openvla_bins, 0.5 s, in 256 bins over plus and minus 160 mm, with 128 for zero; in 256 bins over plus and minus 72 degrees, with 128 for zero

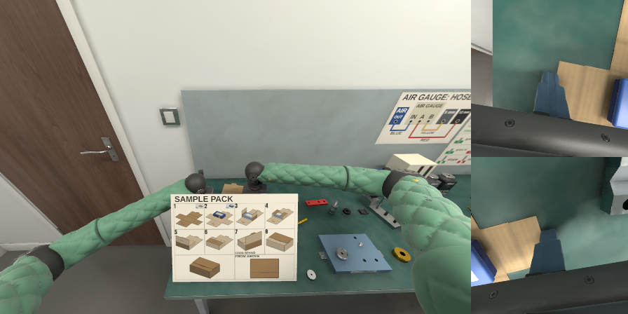R 102 239 803, 8 84 53, 98 2 -19, 0. L -164 213 837, 1 49 87, 98 16 -10, 0. Base. Camera 649, 0 -84 -54

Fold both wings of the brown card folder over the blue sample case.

103 141 107 128 149 141 1 118 116 147 147 153 137 0 128 128 128
